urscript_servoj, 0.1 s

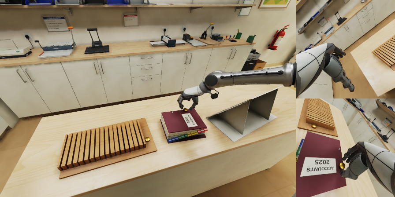R joints 83 82 -98 107 115 -32 -30, 621 -353 97, 1 -1 -100, 57 82 -1, 33, tips 15 26 134, 26 75 135, 7 75 135, -11 43 71. L joints 0 84 45 129 91 -99 35, 429 499 378, 0 0 -100, -100 -1 0, 104, tips 9 10 133, 25 -112 135, 6 -113 135, -11 -113 131. Torso joints 735. Base. Head -12 38. Camera 138 -17 587, 77 -17 -62, -21 -98 0
servoj([1.4469, 1.4317, -1.7100, 1.8645, 2.0001, -0.5506, -0.5203]) # right
rq_move(175) # right
set_thumb([0.015, 0.026, 0.134]) # right
set_index([0.026, 0.075, 0.135]) # right
set_middle([0.007, 0.075, 0.135]) # right
set_ring([-0.011, 0.043, 0.071]) # right
servoj([0.0008, 1.4696, 0.7882, 2.2467, 1.5939, -1.7317, 0.6167]) # left
rq_move(0) # left
set_thumb([0.009, 0.010, 0.133]) # left
set_index([0.025, -0.112, 0.135]) # left
set_middle([0.006, -0.113, 0.135]) # left
set_ring([-0.011, -0.113, 0.131]) # left
set_torso([0.735])
set_base([0.000, 0.000, 0.0000])
set_head([-0.2107, 0.6616])

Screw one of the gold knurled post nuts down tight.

servoj([1.3262, 1.3541, -1.4856, 1.6641, 2.2659, -0.8795, -1.0562]) # right
set_index([0.025, 0.075, 0.135]) # right
servoj([0.0006, 1.4700, 0.7866, 2.2456, 1.5933, -1.7308, 0.6158]) # left
set_base([0.000, 0.000, -0.0003])
set_head([-0.2118, 0.6616])
